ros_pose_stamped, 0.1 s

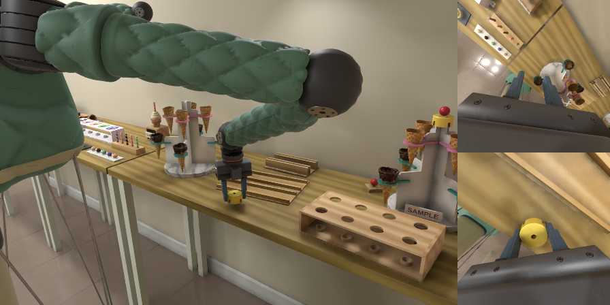R 567 -234 34, 1 0 -100, 87 -49 1, 50. L 672 412 424, -1 0 -100, 64 -77 -1, 39. Base. Camera -132 -1004 555, 62 71 -33, 74 -67 -4
right_pose: {position: {x: 0.5672, y: -0.2335, z: 0.0342}, orientation: {x: 0.863, y: 0.505, z: 0.002, w: 0.002}}
right_gripper: {position: 0.0504}
left_pose: {position: {x: 0.6724, y: 0.4123, z: 0.4235}, orientation: {x: -0.941, y: -0.339, z: 0.003, w: 0.002}}
left_gripper: {position: 0.0386}
base: {forward: 0.0000, left: 0.0000, turn_left: 0.000}

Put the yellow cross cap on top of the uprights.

right_pose: {position: {x: 0.5719, y: -0.2135, z: 0.0731}, orientation: {x: 0.854, y: 0.520, z: 0.001, w: -0.002}}
right_gripper: {position: 0.0408}
left_pose: {position: {x: 0.6719, y: 0.4118, z: 0.4239}, orientation: {x: -0.941, y: -0.339, z: 0.003, w: 0.002}}
